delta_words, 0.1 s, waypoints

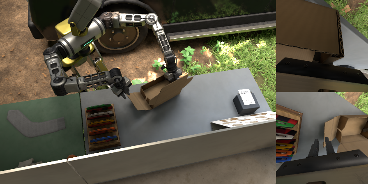R -10 1209 673, 27 96 -3, 68 -17 72, 22. L 327 1339 824, 31 82 -49, 85 0 53, 9. Base. Camera 2146, 4 87 50, 100 -5 0

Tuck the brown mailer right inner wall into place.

R left 12 down 29 near 7 tipaway 3 cw 8 tipright 2 L right 1 down 2 tipaway 0 close 9
